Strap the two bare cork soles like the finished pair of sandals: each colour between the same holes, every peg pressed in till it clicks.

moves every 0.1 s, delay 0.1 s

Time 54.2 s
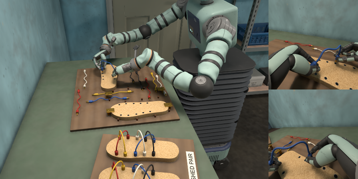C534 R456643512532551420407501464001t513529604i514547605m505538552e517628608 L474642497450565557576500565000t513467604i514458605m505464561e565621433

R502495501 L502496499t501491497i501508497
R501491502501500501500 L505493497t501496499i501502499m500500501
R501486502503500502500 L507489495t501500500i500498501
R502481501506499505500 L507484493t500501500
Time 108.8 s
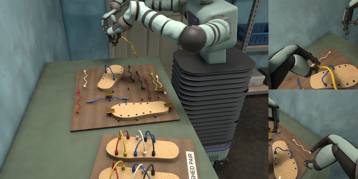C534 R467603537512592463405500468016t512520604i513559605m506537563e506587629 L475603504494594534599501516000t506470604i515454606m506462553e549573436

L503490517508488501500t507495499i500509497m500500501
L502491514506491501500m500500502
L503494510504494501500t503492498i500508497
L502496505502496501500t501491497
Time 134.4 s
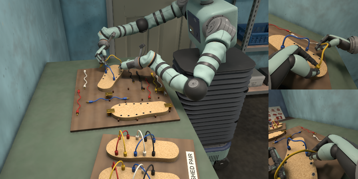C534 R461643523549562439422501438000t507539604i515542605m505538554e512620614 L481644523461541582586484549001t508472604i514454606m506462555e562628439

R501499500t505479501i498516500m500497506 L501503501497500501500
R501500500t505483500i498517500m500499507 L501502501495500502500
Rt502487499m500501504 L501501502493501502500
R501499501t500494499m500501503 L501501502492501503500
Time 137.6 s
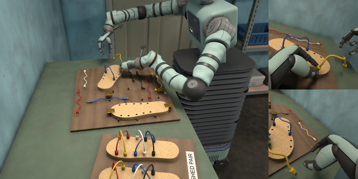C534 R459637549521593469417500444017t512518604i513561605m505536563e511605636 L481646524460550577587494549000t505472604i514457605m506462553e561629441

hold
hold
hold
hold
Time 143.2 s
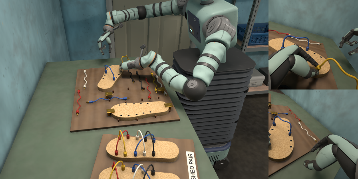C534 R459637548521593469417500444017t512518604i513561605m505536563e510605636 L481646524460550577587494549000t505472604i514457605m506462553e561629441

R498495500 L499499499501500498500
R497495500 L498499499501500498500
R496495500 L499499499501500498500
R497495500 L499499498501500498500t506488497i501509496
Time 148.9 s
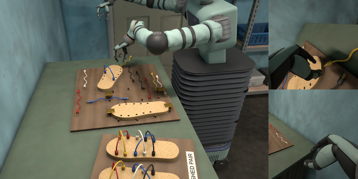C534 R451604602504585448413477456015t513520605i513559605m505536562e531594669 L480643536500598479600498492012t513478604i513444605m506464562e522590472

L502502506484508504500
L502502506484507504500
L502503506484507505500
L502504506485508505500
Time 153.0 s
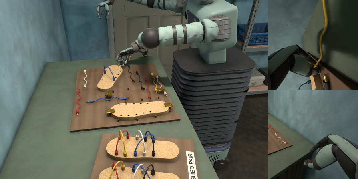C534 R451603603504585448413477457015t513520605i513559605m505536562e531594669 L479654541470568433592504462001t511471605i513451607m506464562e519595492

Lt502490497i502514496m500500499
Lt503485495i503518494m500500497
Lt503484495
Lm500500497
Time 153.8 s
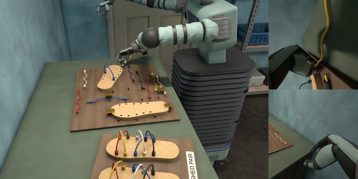C534 R451604603504585448413477457015t513520605i513559605m505536562e531594669 L479654540469567433592504462000t511470605i515452607m506463557e519595492

hold
hold
L503501500m500499498
L503499500
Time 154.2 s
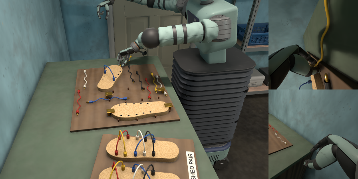C534 R451604603504585448413477457015t513520605i513559605m505536562e531594669 L479654540469567433592504462000t511470605i515452607m506463554e519595492

L503495500
L503490501
L502485500t504487496i500514495
L502484498t504491497i499510497
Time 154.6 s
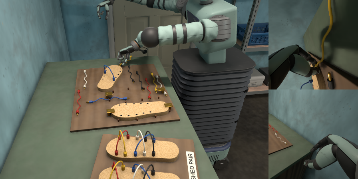C534 R451603603504585448413477457015t513520605i513559605m505536562e531594669 L479650541470568433592503462001t511471605i515454606m506462553e519592492

L501485495i499508497m500500501e500488495
L501487492t504491498
L501489488t502489497m500500502
L501491485
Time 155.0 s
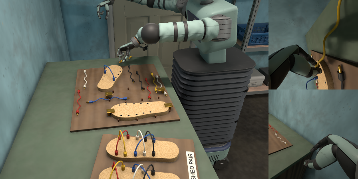C534 R451603603504585448413477457015t513520605i513559605m505536562e531594669 L479645538470568433592503462003t514474606i514456606m506462554e519588488

L501492483
L501493483
L502494486
L502495489
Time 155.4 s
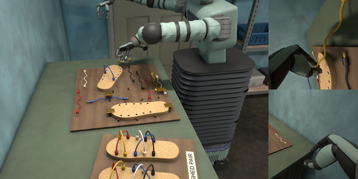C534 R451603603504585448413477457015t513520605i513559605m505536562e531594669 L480642531470568433592503462002t514474606i514456606m506462555e520585482

L501496493
L501498496
hold
hold
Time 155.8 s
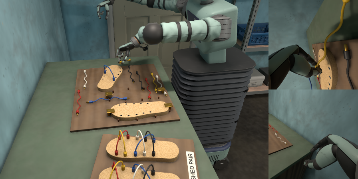C534 R451604603504585448413477457015t513520605i513559605m505536562e531594669 L479642529470568433592503462002t514474606i514456606m506462555e520585480

hold
L501498500
L501497500
L502496499501500500500t500488496i501506498
L502494499501499500500
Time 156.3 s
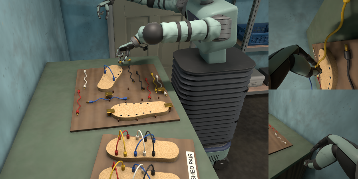C534 R451604603504585448413477457015t513520605i513559605m505536562e531594669 L479641529470568433592503462002t514474605i514456606m506462555e520584480

L501491500502498499500
L501489501504496497500
L501487501505494496500
L500485500506493495500
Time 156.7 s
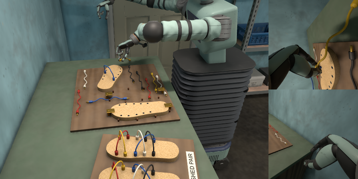C534 R451604603504585448413477457015t513520605i513559605m505536562e531594669 L480637530477573435595501468002t513474605i514456606m506462555e520582480

L500484500508491494500
L501483500510490494500
L501483500510489494500
L500484500510488494500
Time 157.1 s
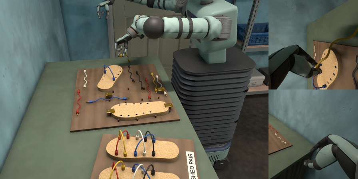C534 R451604603504585448413477457015t513520605i513559605m505536562e531594669 L480631530493583444598496482002t513474605i514456606m506462555e521577479

L500483500511489495500
L500483500511489496500
R502498496 L500484499511488496500
R502498492 L501484498512488496500
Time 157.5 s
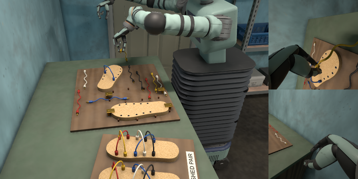C534 R451603602504585448413477457015t513520605i513559605m505536562e531594669 L480625531508591459600490499002t513474605i514456606m506462555e522572477

R503498484 L501484498512488497500
R504498476 L501485497511487497500t500488497
R505498470 L501485495512487497500
R505499467 L502485493512488498500
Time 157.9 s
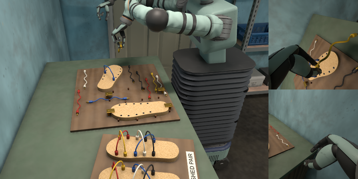C534 R452604593504585448413477456015t513520605i513559605m505536562e528594666 L480618531519596479597484516002t512474605i514456606m506462555e523568474

R505498466 L503486491511488499500
R506498466 L503487490512487499500
R506498466 L502487489512487499500
R506498465 L503487489512487500500
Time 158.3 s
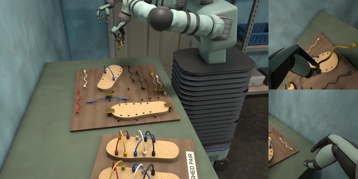C534 R453604580504585448413477457015t513520605i513559605m505536562e524594662 L481614528523597498593479529002t512474605i514456606m506462555e526566469

R506498465 L503486490511486501500
R505498466 L503487490511486501500
R505498466 L503487490512486501500
R506498466 L504487489512486502500
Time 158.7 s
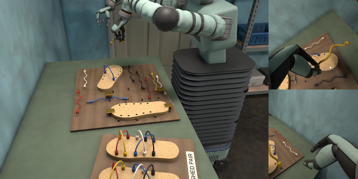C534 R455604562504585448413477456015t513520605i513559605m505536562e516594652 L481608524519595523584472546002t512474605i514456606m506462555e531563459

R506498466 L504487490511486502500
R505498466 L504488490511487502500
R505498467 L504488491510487503500
R505498467 L504490492508488503500
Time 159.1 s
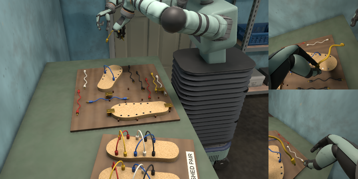C534 R457603547504585448413477456015t513520605i513559605m505536562e511594642 L482603520508590542574467558002t512474605i514456606m506462555e537561452

R505499467 L503491494507491502500
R505499469 L502493496505493502500
R505498475 L502495497503495502500
R504498481 L502496499502497501500
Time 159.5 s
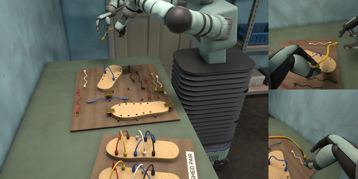C534 R459604534504585448413477456015t513520605i513559605m505536562e507594632 L483600518500587550568464564002t512474605i514455606m506462555e540561448

R503498489
R502498496
hold
hold
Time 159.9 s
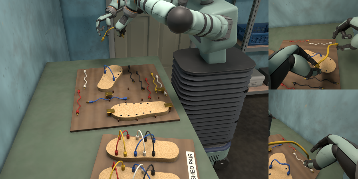C534 R459603530504585448413477457015t513520605i513559605m505536562e507593629 L483600518499586550568463564002t512474605i514455606m506462555e540560448

hold
hold
hold
R501499502 L501498501
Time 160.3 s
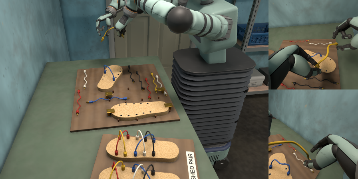C534 R459603530504585448413477457015t513520605i513559605m505536562e507593629 L483600518499586550568463564002t512474605i514455606m506462555e540560448

hold
L501498501
hold
hold
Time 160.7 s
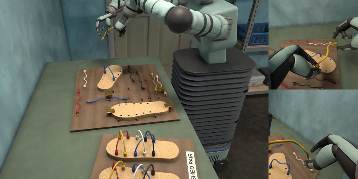C534 R459604531504585448413477457015t513520605i513559605m505536562e507594629 L483600518499586550568463564002t512474605i514455606m506462555e540560449

R501498500502500501500
R501498500505499503500
R501499501508499505500
R500499501511499507500
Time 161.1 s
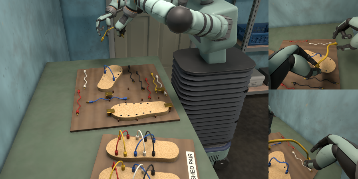C534 R459604531500589454414477454015t513520605i513559605m505536562e506592628 L483600518499586550568463564002t512474605i514455606m506462555e540560449

R500500500512498507500
R500502499512498507500
R500506498508499505500
R500508497504500503500t500503500i500498500
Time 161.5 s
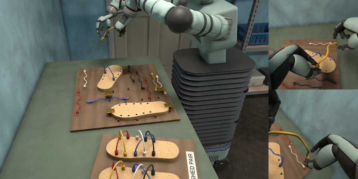C534 R458606531492595469418476448015t513520605i513559605m505536562e505588625 L483600518499586550568463564002t512474605i514455606m506462555e540560449

R501507498t500504499
R501503500501500501500t500509498i500494499m500500499
R501500500t500501500i499500500m500500501
Rt500503499i500497499m500500499
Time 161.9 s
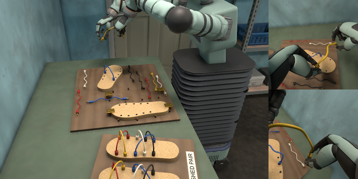C534 R458608530491595471418476448008t513526604i513555605m505536562e505589624 L483600518499586550568463564002t512474605i514455606m506462555e540560449

Rt500497501i500500501m500500501
Rt500501500i500497500m500501500
Rt500499501i500500501m500500501
Rt500504500i500495500
hold
Rt500505500i500494500
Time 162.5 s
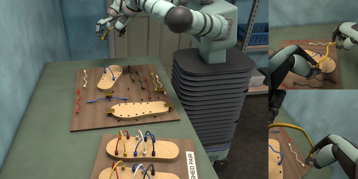C534 R458608530491595471418476448006t513526604i513553606m505536563e505589624 L483600518499586550568463564002t512474605i514455606m506462555e540560449

Rt500504500i501495500
Rt500502500
Rt501503499i501495498m500500499
Rt501508497i501491496m500500497
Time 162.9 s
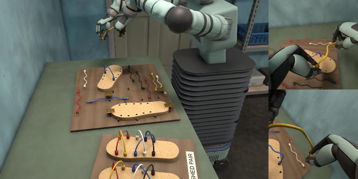C534 R458608530491595471418476448002t513528605i513549606m505536563e505589624 L483600518499586550568463564002t512474605i514455606m506462555e540560449

Rt501512495i502488495
Rt501512496i502490496m500500497
Rt501512496i502489496m500500497
hold
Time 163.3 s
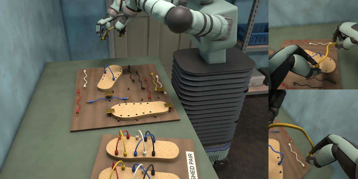C534 R458608530491595471418476448001t513529604i514548605m505537559e505589624 L483600518499586550568463564002t512474605i514455606m506462555e540560449

R501500501499500499500m500500497 L501500501500500501500
R501505499498498497500e500503500 L501506502501500504500e498512497
R501510498496497494500e500509499 L501513502502501506500
R501517496493495491500m500500498 L500523502504502509500
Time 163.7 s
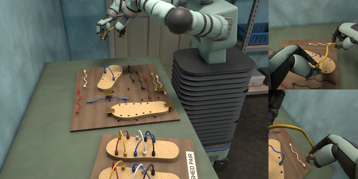C534 R458610530495595469418478447001t513529604i514548605m505537556e505591624 L483602519496586551569466563002t512474605i514455606m506462555e540564447

R501522495491494488500 L499530503505502513500
R501525494490494487500 L499533504506503515500
R501526494490494486500m500501498 L499534504507504515500
R501526494490494486500 L499535504508504514500t502486496i501507498
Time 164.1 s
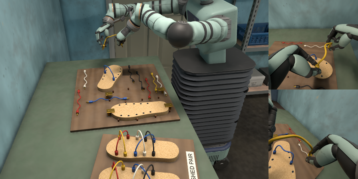C534 R459621527516589457420486442001t513529604i514548605m505537555e506601623 L481616520482579558578475558002t512474605i514455606m506462555e542578441

R502526494491494486500 L499535504508504515500t502485496i501508498m500500499
R502527494491495485500 L499535504508505515500t502484495i502509497
R501527494491495486500 L499534504509505514500t502484495i502512496m500500498
R501525495493496488500 L499531503508505512500t502484495i503515495
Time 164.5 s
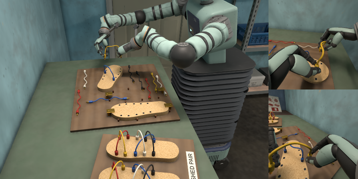C534 R459633524539575447423495436001t513529604i514548605m505538553e509612616 L480632522471566569586486549001t512471605i514452607m506462554e547597437

R501521496495498490500 L500526503506504509500i502517494e514542499
R502515498497499494500 L501519502503502506500e511534502
R502510499498499498500 L500511501t502486495i502515495e507521502
R501503501 L500504501501500501500t501490497i502510497e504513502
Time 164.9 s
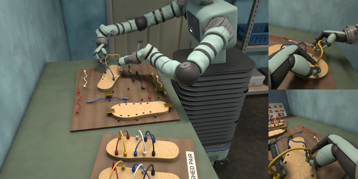C534 R460642522550566444425500434001t512529604i514548605m505538553e510616611 L480643523468557575589492544001t512471605i513453606m506462553e552611437

R502500501 L501501501501500501500t501492497i502509497m500500501e503509502
Le501505502
Rt503512496 Lt501490497m500500502
hold
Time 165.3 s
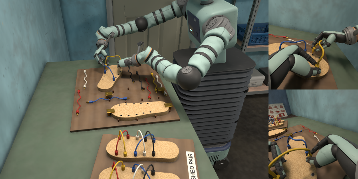C534 R460643521550566444425500434001t512529604i514548605m505538553e510617611 L480644523467556576589493544002t512474605i514455606m506462554e553613437

R501498501
hold
R501499501
R501499502 L501499500
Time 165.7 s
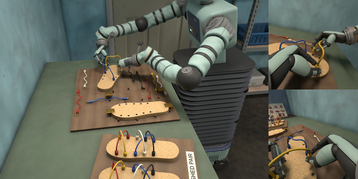C534 R460643522550566444425500434001t513529604i514548605m505538553e510617611 L479644523467556576589493544002t512474605i514455606m506462555e553613437

R502500503 L501501499
R502502503 L501502499
R501503502501500500500 L501502500499501500500
R501503501502500500500 L501502501
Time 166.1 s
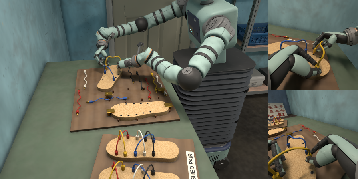C534 R460644522550566444425500434001t513529604i514548605m505538553e511617611 L479645523468557576590493544002t512474605i514455606m506462555e553614437

R501502500504500499500 L501502501497500500500
R501501499507500499500 L501502502495500500500
R501500498508500500500 L501501502495500500500
R502500499507500500500 L501500502496500499500
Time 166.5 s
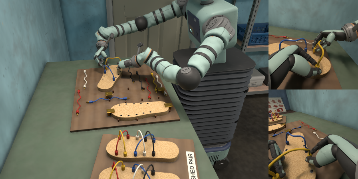C534 R460646522551570450425507434001t514529604i514548605m505538553e510614608 L479646523468561573590495544002t513474605i514455606m506462555e552614438

R501499500
Lt501486496
Lt501485496i500508498m500500499
Li501509497
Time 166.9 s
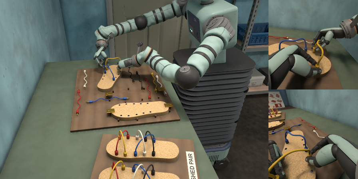C534 R460646522551572453425509434001t514529604i514548605m505538553e509613608 L479646523468562572590495544002t513473605i514455606m506462555e551613438

Lt501484495i501511496m500500498
R501500501 L501500501t501484495i503515495
R502501501 L501501501
R502503501 L500503501
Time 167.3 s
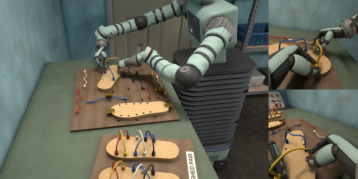C534 R460646522551572452425509434001t514529604i514548605m505538553e509613608 L480647523468562572590495544001t514471605i516453607m506462553e551613438

R501504501 L500503500
L500503500
hold
hold
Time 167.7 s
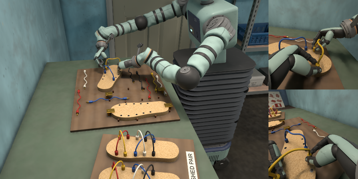C534 R460647522551572452425509434001t514529604i514548605m505538553e509614607 L480648523468562572590495544001t514472605i517454606m506462553e552614438

Rt501509497i501492497 Lt499488496i499511496
Rt500503499i500497499 Lt499496499i499503499
Rt500499500i500501500 L500500501t500501500i500499500
Rt500499500i500501500 Lt500501500i501498501
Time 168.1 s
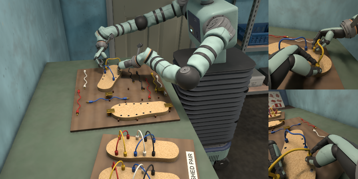C534 R460647522551572453425509434003t514528604i514549605m505538553e509614607 L479648523468562571590495544003t514474606i516454606m506462553e552614438

Rt500498500i500502500 Lt500501500i501497501
Rt500499500i500501500 Lt500501499i501496500
Lt500504499i500492500m500500501
Lt499504499i498490500m500501505
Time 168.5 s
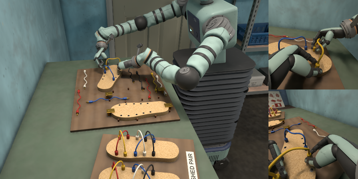C534 R460648522551572453425509434005t514526604i514550605m505538553e509614608 L479648523468562571590495544005t514476605i517453607m506462553e552614439

Lt499501500i497491500m500500505
Lt499498500i497494499m500500505
Lt499496500i497496499m500500505
Li498500498
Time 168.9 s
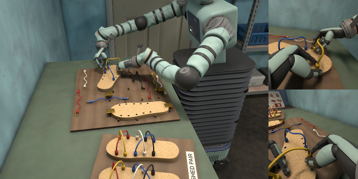C534 R460648522551572452425509434005t514526604i514550605m505538553e509614608 L479648523468562571590495544009t513476605i513446607m506463559e552614439

hold
Li500502499
Lm500500501
L501497501
L501496501
R502495501 L501494500
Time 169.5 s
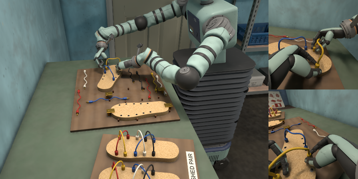C534 R460648522551572452425509434005t514526604i514550605m505538553e509614608 L479648523468562572590495544007t513475605i513447605m506463562e551614439

R502492500t499502500i500498500m500499509 L500492500t500496500i501503500
R502491500t499504500i500496500 L500490501t500494500i501505500
R501490501i500496500 L500490501t500499500i501505500
R501492501t499500500i500499500 L500492501i500506500
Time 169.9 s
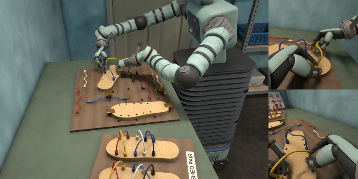C534 R460645521551572452425509434003t513527604i514549605m506536560e509613608 L479645523468562572590495544004t513473605i513450606m506463562e551613438

R502494500t500508498i501491497m499500500 Li500505500
Rt502516494i503484493m500500497 L501498500t500499499i501505499
R501498501t500501500i500500501m500500501 Lt500490498i501508497m500500499
R500500501t500503499i499499499m500500501 L502499501t500497500i501503499m499500500
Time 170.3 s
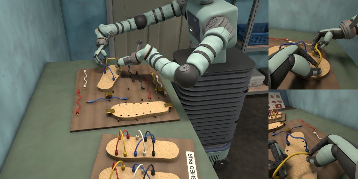C534 R460643521551572452425509434000t514531604i517543604m505537560e509612608 L479644523468562571590495544000t513472604i514456605m506463562e551612438

R500501500t500514495i499488495m500500499 L503501501t500496500i501503499
R501503500t503525489i503478488 L503503500t500494498i501507498
R500507500t503526488i505476487m500500497 L502506500t502483493i503518492m500500498
R500510501m500500497 L501509501t503474487i505527485
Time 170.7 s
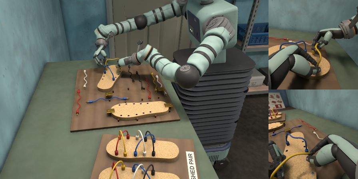C534 R460644521551572452425509434000t513532604i514542604m505537560e509612607 L480644523468562572590496544000t513469604i514457605m505463562e551613438

R500511501 L500511501t503473487i506526485m501500497
R499512502t503526487m500500497 L499512500m500500497e499504502
R499511501t502524489i504480489 L499512500
R499510501t501522490i503482490m500500497 Li505526485m500500497
